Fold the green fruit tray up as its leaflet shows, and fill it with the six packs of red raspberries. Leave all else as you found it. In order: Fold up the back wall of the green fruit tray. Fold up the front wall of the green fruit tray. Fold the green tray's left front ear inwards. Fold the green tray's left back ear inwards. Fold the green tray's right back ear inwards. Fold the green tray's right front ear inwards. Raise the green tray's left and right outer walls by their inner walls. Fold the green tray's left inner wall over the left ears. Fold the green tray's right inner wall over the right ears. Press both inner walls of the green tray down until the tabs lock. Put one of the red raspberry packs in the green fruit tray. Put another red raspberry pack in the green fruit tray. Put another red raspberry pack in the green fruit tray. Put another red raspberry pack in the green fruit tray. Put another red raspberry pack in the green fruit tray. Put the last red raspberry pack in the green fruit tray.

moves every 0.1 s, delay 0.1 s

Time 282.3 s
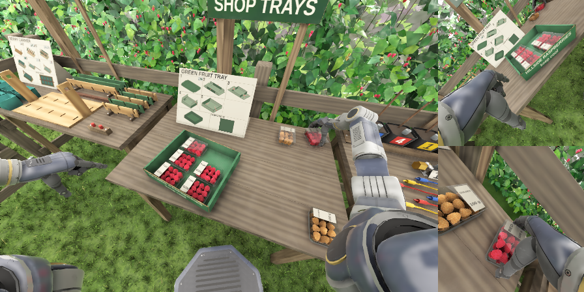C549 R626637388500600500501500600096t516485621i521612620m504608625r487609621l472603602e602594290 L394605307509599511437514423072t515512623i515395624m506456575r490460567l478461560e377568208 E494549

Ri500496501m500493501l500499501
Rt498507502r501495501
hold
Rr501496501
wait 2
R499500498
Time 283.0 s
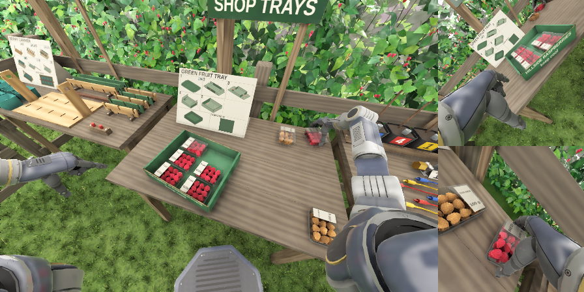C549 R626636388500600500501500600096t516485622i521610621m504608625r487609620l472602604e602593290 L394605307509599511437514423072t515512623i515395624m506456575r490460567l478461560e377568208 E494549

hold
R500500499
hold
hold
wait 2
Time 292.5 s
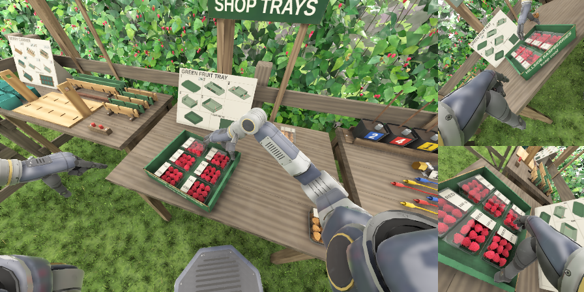C549 R499622350499600500412499547096t516476617i521616618m504617620r487617616l472613596e579607299 L394605307509599511437514423072t515512623i515395624m506456575r490460567l478461560e377568208 E494549

R523469475500498500500t497497497l500505496e516491497
R529477469500498500500t498496497i500505496m500506496r500506496l499506495e521497488
R531481467499497500500t500496496i500505495m500506495r500505496l498505495
R531482466499497500500t501495496i500506495m500506495r500506495l499505495
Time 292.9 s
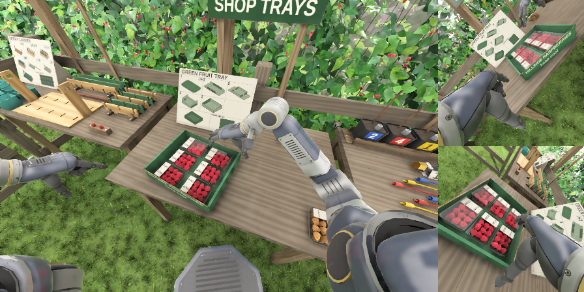C549 R510608337499600501410499544096t514470613i521622613m504624614r487624611l471619590e588604297 L394605307509599511437514423072t515512623i515395624m506456575r490460567l478461560e377568208 E494549

R531483465499497500500t501494494i500507494m500507494r500507494l499504495
R526486470l499504495
R514493484i500503497l499504495
hold
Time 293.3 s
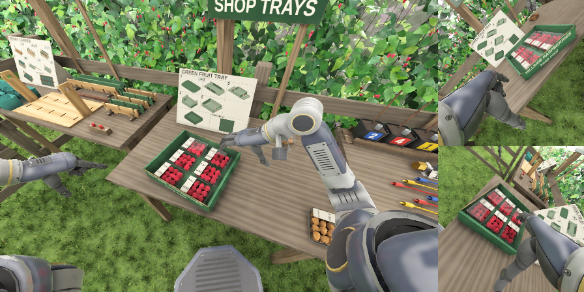C549 R520602326499600500409499542096t515464607i521629607m504630609r487631605l470622587e593605291 L394605307509599511437514423072t515512623i515395624m506456575r490460567l478461560e377568208 E494549

R500500500t500499499
hold
hold
hold
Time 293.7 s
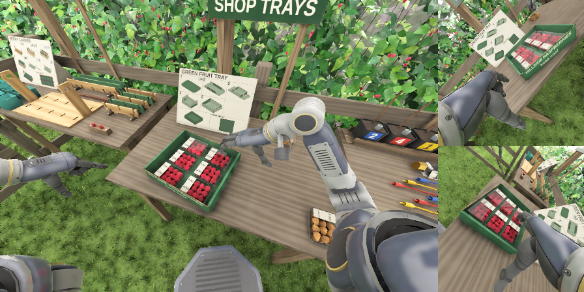C549 R520602326499600500409500542096t515463606i521630607m504631608r487631605l470624584e593605291 L394605307509599511437514423072t515512623i515395624m506456575r490460567l478461560e377568208 E494549

hold
hold
hold
hold
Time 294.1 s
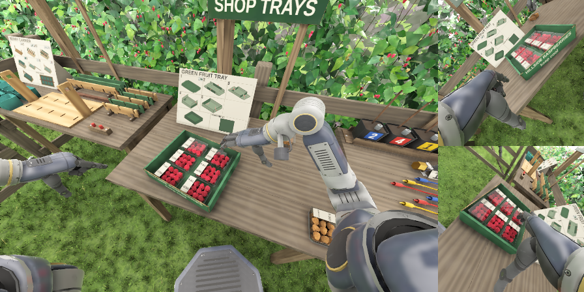C549 R520602326499600500409500542096t515463606i521630607m504631608r487631605l470624584e593605291 L394605307509599511437514423072t515512623i515395624m506456575r490460567l478461560e377568208 E494549

hold
hold
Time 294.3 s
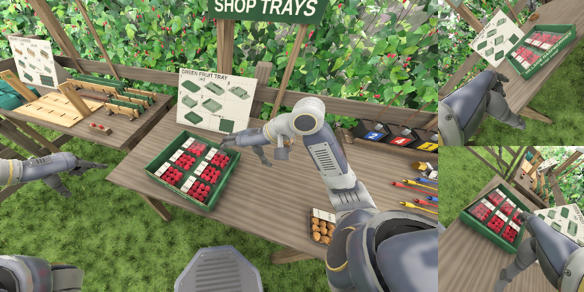C549 R520602326499600500409500542096t515463606i521630607m504631608r487631605l470624584e593605291 L394605307509599511437514423072t515512623i515395624m506456575r490460567l478461560e377568208 E494549

hold
hold
hold
hold
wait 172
done
